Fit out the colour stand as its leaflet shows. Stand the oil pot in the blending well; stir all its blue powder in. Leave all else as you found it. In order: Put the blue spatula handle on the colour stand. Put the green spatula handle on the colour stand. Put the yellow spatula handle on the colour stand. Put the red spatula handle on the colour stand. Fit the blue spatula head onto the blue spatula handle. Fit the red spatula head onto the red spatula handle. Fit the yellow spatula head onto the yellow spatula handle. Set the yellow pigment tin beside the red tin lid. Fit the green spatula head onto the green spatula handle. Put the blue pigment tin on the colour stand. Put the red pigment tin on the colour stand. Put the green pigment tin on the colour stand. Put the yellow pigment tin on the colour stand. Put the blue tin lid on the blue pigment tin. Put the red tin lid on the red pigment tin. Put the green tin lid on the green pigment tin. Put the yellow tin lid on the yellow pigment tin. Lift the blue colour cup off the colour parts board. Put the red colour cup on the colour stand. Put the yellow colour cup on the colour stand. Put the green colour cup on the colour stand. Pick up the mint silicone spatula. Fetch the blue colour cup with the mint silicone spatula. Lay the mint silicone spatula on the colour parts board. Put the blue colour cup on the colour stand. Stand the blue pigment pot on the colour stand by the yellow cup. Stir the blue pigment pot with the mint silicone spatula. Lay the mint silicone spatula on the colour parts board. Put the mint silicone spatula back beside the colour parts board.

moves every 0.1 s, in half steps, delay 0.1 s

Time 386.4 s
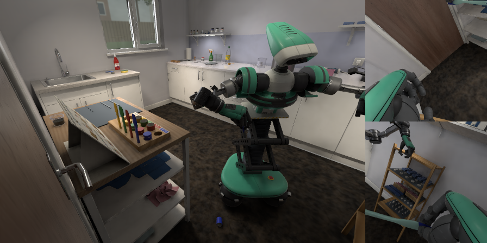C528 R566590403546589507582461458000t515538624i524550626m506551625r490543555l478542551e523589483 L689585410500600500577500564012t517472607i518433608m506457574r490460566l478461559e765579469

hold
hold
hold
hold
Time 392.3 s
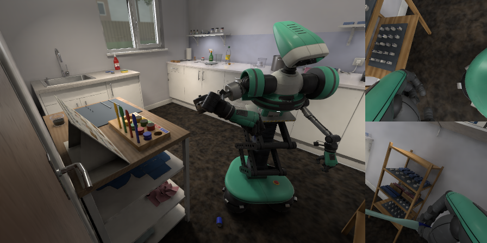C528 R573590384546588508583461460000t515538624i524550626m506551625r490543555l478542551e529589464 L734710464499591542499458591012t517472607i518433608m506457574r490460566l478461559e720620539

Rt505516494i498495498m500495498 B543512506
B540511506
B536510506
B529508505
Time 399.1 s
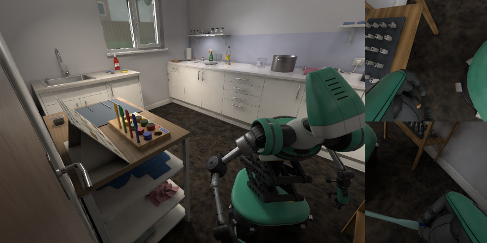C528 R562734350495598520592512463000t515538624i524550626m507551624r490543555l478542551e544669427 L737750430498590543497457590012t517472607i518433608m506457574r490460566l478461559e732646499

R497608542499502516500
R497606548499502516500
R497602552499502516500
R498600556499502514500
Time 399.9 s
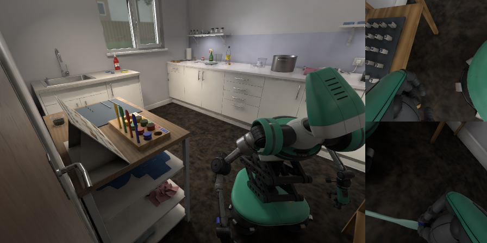C528 R560779373475595521586531460000t516538624i524550626m507551624r490543555l478542551e554678437 L737750430498590543497457590012t517472607i518433608m506457574r490460566l478461559e732646499

R499592570499502512500
R499588572499504512500i499496498m499495498
R498578564499504510500
R498564554499502508500
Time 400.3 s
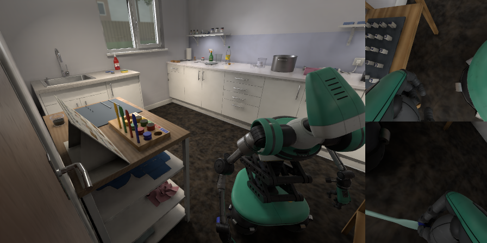C528 R559796387468593521583538458000t517538624i524550626m506551625r490543555l478542551e560682440 L737750430498590543497457590012t517472607i518433608m506457574r490460566l478461559e732646499

R499546538498502506500
R500532528500500506500
R501518516500500504500
hold
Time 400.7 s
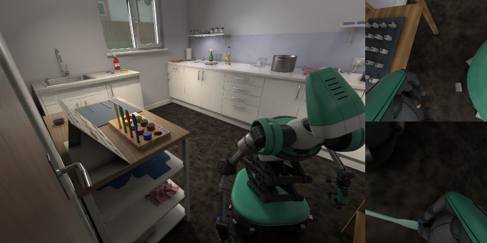C528 R559804394465591521581541458000t517538624i524550626m506551625r490543555l478542551e564684440 L737750430498590543497457590012t517472607i518433608m506457574r490460566l478461559e732646499

hold
Rt503516494
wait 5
R500500498
hold
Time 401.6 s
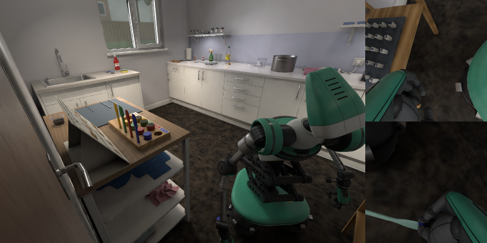C528 R559804394465591521581541458000t516538624i524550626m506551625r490543555l478542551e564684440 L737750430498590543497457590012t517472607i518433608m506457574r490460566l478461559e732646499

hold
hold
R500504500502502502500t502516494
R502512502504502504500
R504520504508502505500
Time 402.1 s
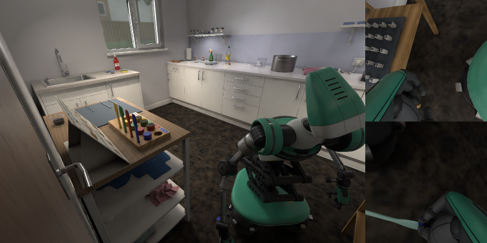C528 R559805394464590522580542458000t516538624i524550626m506551625r490543555l478542551e565684439 L737750430498590543497457590012t517472607i518433608m506457574r490460566l478461559e732646499

R507526508511502507500
R505530512511504509500
R505530516509504509500
R505526518507504508500
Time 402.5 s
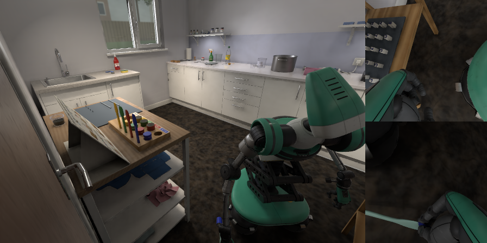C528 R560811396460587529576550459000t516538624i524550626m506551625r490543555l478542551e569687433 L737750430498590543497457590012t517472607i518433608m506457574r490460566l478461559e732646499

R505518520504502506500
R503512516
R501508512502500502500
hold
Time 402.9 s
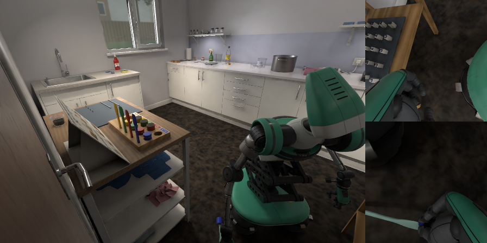C528 R560814399457585532575553459000t516538624i524550626m506551625r490543555l478542551e571688431 L737750430498590543497457590012t517472607i518433608m506457574r490460566l478461559e732646499

hold
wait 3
R501502508
R503504514
R506508524
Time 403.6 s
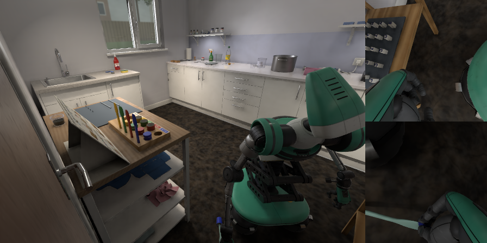C528 R560814401457585532575553460000t516538624i524550626m506551625r490543555l478542551e571688432 L737750430498590543497457590012t517472607i518433608m506457574r490460566l478461559e732646499

R506510526
R504512530500502502500
R504512530
R506512532t501516494m500496498
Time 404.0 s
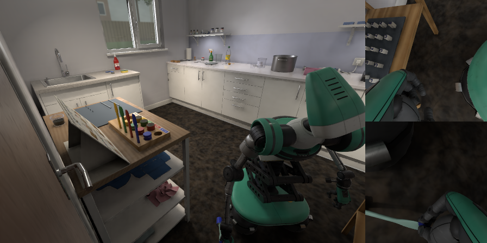C528 R561817406457584532574553459000t516538624i524550626m506551625r490543555l478542551e573689434 L737750430498590543497457590012t517472607i518433608m506457574r490460566l478461559e732646499

R506510532
R504508526498500500500
R503506518
R503504510
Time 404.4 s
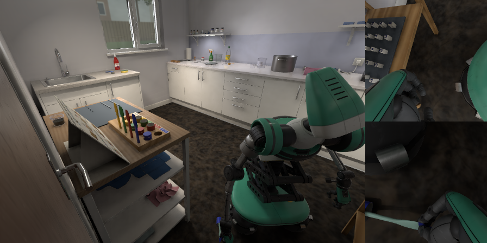C528 R562819412457584532574553459000t515538624i524550626m506552625r490543555l478542551e573689436 L737750430498590543497457590012t517472607i518433608m506457574r490460566l478461559e732646499

hold
hold
hold
R500500498504500502500
R500498498510500501500
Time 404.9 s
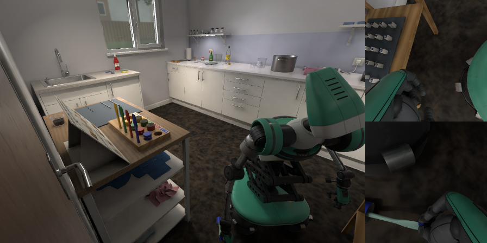C528 R563819412457584532574553459000t515538624i524550626m506552625r490543555l478542551e574689435 L737750430498590543497457590012t517472607i518433608m506457574r490460566l478461559e732646499

R498494498516500501500
R498490498522500501500
R498484502524500500500
R498476502524502498500
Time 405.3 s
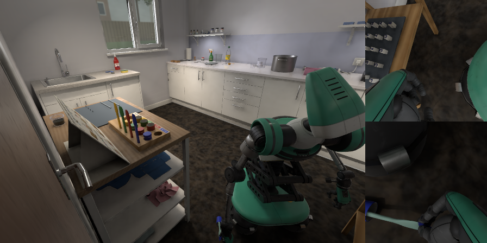C528 R562818412456580542573559466000t515538624i524550626m506552625r490543555l478542551e574689430 L737750430498590543497457590012t517472607i518433608m506457574r490460566l478461559e732646499

R493472509524502496500
R491468509524500494500
R491466513524500492500
R491462513521500491500
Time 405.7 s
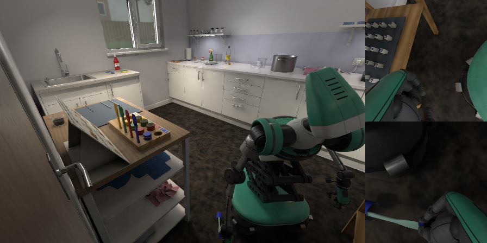C528 R561812415458573554575561475000t515538624i524550626m506552625r490543555l478542551e572688428 L737750430498590543497457590012t517472607i518433608m506457574r490460566l478461559e732646499

R489460513521500491500
R487456513521500491500
R489454513521502489500
R489450511521502487500
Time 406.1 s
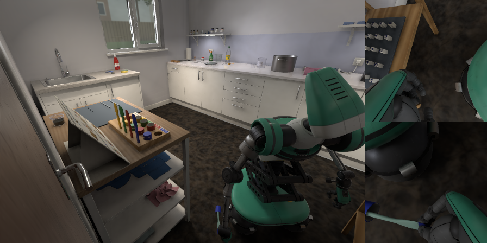C528 R559803418463567564579559484000t515538624i524550626m506552625r490543555l478542551e567687429 L737750430498590543497457590012t517472607i518433608m506457574r490460566l478461559e732646499

R490446507521502487500
R488442503521502487500
R488440503519504485500
R488440501517504485500
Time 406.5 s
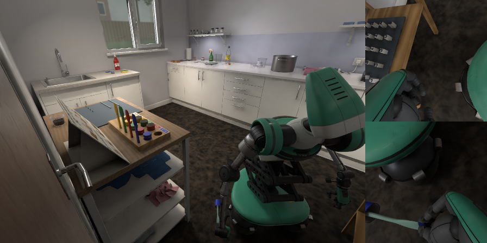C528 R557792419469561573584553491000t515538624i524550626m506552625r490543555l478542551e563684430 L737750430498590543497457590012t517472607i518433608m506457574r490460566l478461559e732646499

R490444501515504485500
R492450501513504487500
R494462500509504491500
R496472500508502493500
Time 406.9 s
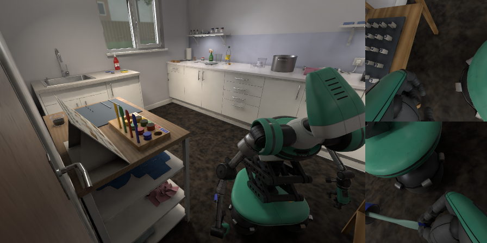C528 R555781420477556579589546494000t515538624i524550626m506552625r490543555l478542551e559682431 L737750430498590543497457590012t517472607i518433608m506457574r490460566l478461559e732646499

R498484500
hold
hold
hold
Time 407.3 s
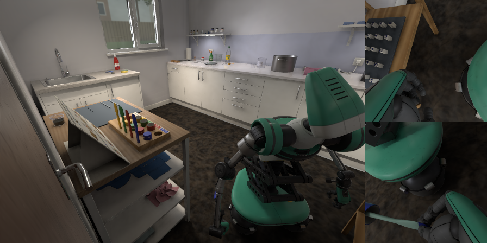C528 R555778419478555581590544494000t515538624i524550626m506552625r490543555l478542551e558681431 L737750430498590543497457590012t517472607i518433608m506457574r490460566l478461559e732646499

hold
hold
R500496494500504498500
R499490488500510494500
R497484480499514492500
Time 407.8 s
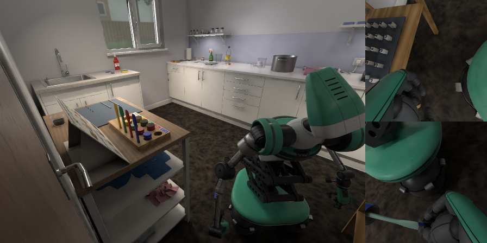C528 R555778418482555581590543491000t515538624i524550626m506552625r490543555l478542551e558681430 L737750430498590543497457590012t517472607i518433608m506457574r490460566l478461559e732646499

R496480474497518490500
R498472464497524488500
R497464460497528486500
R497460456495530484500
